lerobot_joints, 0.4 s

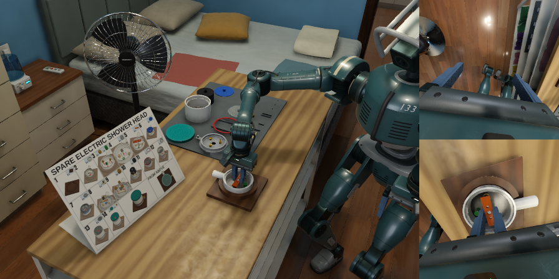R joints 84 42 -88 83 -95 88 16, 531 -246 853, 0 -1 -100, 42 -91 1, 17. L joints 135 52 -123 102 -64 90 -125, 436 276 1037, 0 0 -100, 22 -98 0, 110. Torso joints 324. Base. Camera 1212 490 1802, -47 -63 -61, -80 60 0
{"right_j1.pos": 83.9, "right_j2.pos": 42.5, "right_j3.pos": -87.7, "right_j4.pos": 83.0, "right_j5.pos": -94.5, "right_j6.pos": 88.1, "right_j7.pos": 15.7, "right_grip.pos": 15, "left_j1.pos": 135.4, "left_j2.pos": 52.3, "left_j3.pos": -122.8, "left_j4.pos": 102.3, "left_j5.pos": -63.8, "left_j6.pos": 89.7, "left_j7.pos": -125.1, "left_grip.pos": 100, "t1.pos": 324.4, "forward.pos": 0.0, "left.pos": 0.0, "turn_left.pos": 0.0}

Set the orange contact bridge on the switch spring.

{"right_j1.pos": 83.2, "right_j2.pos": 42.4, "right_j3.pos": -87.9, "right_j4.pos": 82.8, "right_j5.pos": -95.0, "right_j6.pos": 87.3, "right_j7.pos": 15.6, "right_grip.pos": 0, "left_j1.pos": 135.3, "left_j2.pos": 52.2, "left_j3.pos": -122.8, "left_j4.pos": 102.3, "left_j5.pos": -63.8, "left_j6.pos": 89.7, "left_j7.pos": -125.1, "left_grip.pos": 100, "t1.pos": 324.4, "forward.pos": 0.0, "left.pos": 0.0, "turn_left.pos": 0.0}
